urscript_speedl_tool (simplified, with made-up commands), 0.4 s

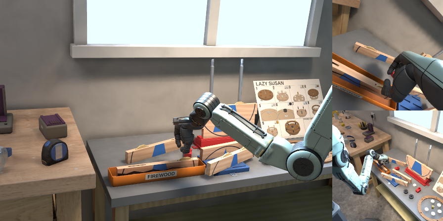R 91 550 1238, -4 100 7, -29 -8 95, 7, tips 22 37 128, 24 75 131, 8 53 89, -13 48 80. Base. Camera 638, 2 31 95, 100 -6 0

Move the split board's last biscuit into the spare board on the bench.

speedl(in_tool([-0.030, -0.033, -0.004, 0.00, -0.01, 0.07]), a=5)
rq_move(239)
set_thumb([0.000, 0.000, 0.000])
set_index([0.000, 0.000, 0.000])
set_middle([0.000, 0.000, 0.000])
set_ring([0.000, 0.000, 0.000])
set_base([0.000, 0.000, 0.000])
